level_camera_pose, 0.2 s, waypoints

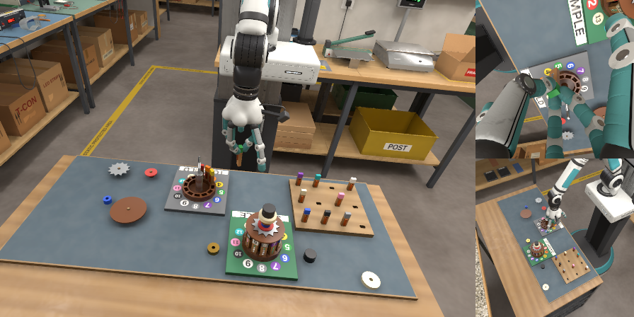R 44 445 634, 1 100 0, -96 1 -28, 6, tips 0 -11 146, 89 -29 145, 7 9 146, -6 8 147, -90 -29 145. Base. Camera 639, 5 60 80, 100 -8 0
R511611409501600500404501472006t500500500i500500500m500500500r500500500l500500500 B500500500

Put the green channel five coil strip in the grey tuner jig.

R499614409500600500400500495000t500514492m493490494r507489493
